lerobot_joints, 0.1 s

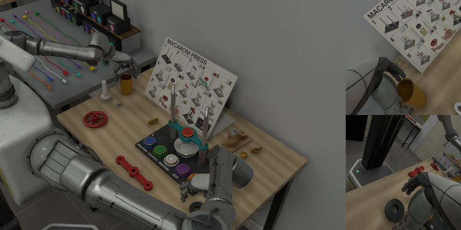R joints 34 86 -48 115 121 -69 -86, 433 -391 813, 0 0 -100, -36 93 0, 85, tips 10 0 134, 25 101 135, 7 101 135, -11 43 71. L joints 45 67 -54 110 52 -54 41, 669 313 848, 0 0 -100, -95 30 0, 73, tips 11 -6 134, 26 -95 135, 6 -96 136, -11 -43 71. Torso joints 661. Base. Camera -134 -847 1869, 52 53 -67, 73 -68 2
{"right_j1.pos": 33.6, "right_j2.pos": 86.3, "right_j3.pos": -47.5, "right_j4.pos": 114.9, "right_j5.pos": 120.9, "right_j6.pos": -69.2, "right_j7.pos": -85.9, "right_grip.pos": 82, "right_thumb_x.pos": 10.3, "right_thumb_y.pos": -0.1, "right_thumb_z.pos": 134.0, "right_index_x.pos": 25.3, "right_index_y.pos": 101.3, "right_index_z.pos": 135.3, "right_middle_x.pos": 6.8, "right_middle_y.pos": 101.3, "right_middle_z.pos": 135.2, "right_ring_x.pos": -10.8, "right_ring_y.pos": 43.4, "right_ring_z.pos": 71.3, "left_j1.pos": 44.7, "left_j2.pos": 67.2, "left_j3.pos": -54.1, "left_j4.pos": 110.3, "left_j5.pos": 51.6, "left_j6.pos": -54.4, "left_j7.pos": 40.6, "left_grip.pos": 71, "left_thumb_x.pos": 11.3, "left_thumb_y.pos": -5.9, "left_thumb_z.pos": 133.7, "left_index_x.pos": 25.9, "left_index_y.pos": -95.3, "left_index_z.pos": 135.5, "left_middle_x.pos": 6.5, "left_middle_y.pos": -95.7, "left_middle_z.pos": 135.6, "left_ring_x.pos": -10.8, "left_ring_y.pos": -43.2, "left_ring_z.pos": 71.2, "t1.pos": 661.2, "forward.pos": 0.0, "left.pos": 0.0, "turn_left.pos": 0.0}

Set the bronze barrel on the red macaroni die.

{"right_j1.pos": 33.5, "right_j2.pos": 86.3, "right_j3.pos": -47.5, "right_j4.pos": 114.9, "right_j5.pos": 120.9, "right_j6.pos": -69.2, "right_j7.pos": -86.0, "right_grip.pos": 82, "right_thumb_x.pos": 10.5, "right_thumb_y.pos": -0.3, "right_thumb_z.pos": 134.0, "right_index_x.pos": 25.3, "right_index_y.pos": 101.5, "right_index_z.pos": 135.3, "right_middle_x.pos": 6.8, "right_middle_y.pos": 101.5, "right_middle_z.pos": 135.2, "right_ring_x.pos": -10.9, "right_ring_y.pos": 43.7, "right_ring_z.pos": 70.5, "left_j1.pos": 44.1, "left_j2.pos": 66.8, "left_j3.pos": -54.3, "left_j4.pos": 110.0, "left_j5.pos": 50.5, "left_j6.pos": -53.9, "left_j7.pos": 40.9, "left_grip.pos": 62, "left_thumb_x.pos": 12.3, "left_thumb_y.pos": -10.9, "left_thumb_z.pos": 133.7, "left_index_x.pos": 25.9, "left_index_y.pos": -90.4, "left_index_z.pos": 135.5, "left_middle_x.pos": 6.5, "left_middle_y.pos": -90.7, "left_middle_z.pos": 135.6, "left_ring_x.pos": -10.7, "left_ring_y.pos": -43.3, "left_ring_z.pos": 70.5, "t1.pos": 661.3, "forward.pos": 0.0, "left.pos": 0.0, "turn_left.pos": 0.0}
